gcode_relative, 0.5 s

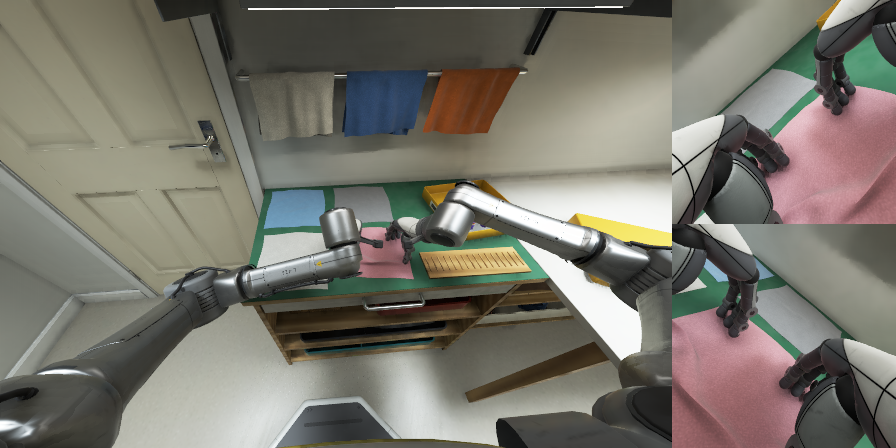R 553 -223 16, 0 4 -100, 98 20 1, 78, tips 11 5 134, 25 99 136, 6 99 135, -11 97 131. L 561 -87 16, 0 -4 -100, -96 26 -1, 75, tips 11 -6 134, 25 -96 135, 7 -98 135, -12 -96 131. Base. Head -4 45. Camera 135 -7 563, 70 -4 -71, -6 -100 0

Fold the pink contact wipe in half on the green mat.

T1 G91 G1 X0.0 Y0.0 Z0.0 A0.0 B0.0 C0.0 S20.9
T1 M100 (thumb) 4.1 26.6 -3.9
T1 M100 (index) -1.1 -22.4 -2.0
T1 M100 (middle) 0.2 -17.7 -1.6
T1 M100 (ring) 0.1 -8.9 0.0
T2 G91 G1 X0.0 Y0.0 Z0.0 A0.0 B0.0 C0.0 S31.5
T2 M100 (thumb) 2.3 -17.9 -1.6
T2 M100 (index) -0.4 16.1 -0.9
T2 M100 (middle) -0.3 12.6 -0.6
T2 M100 (ring) 0.1 9.3 0.0
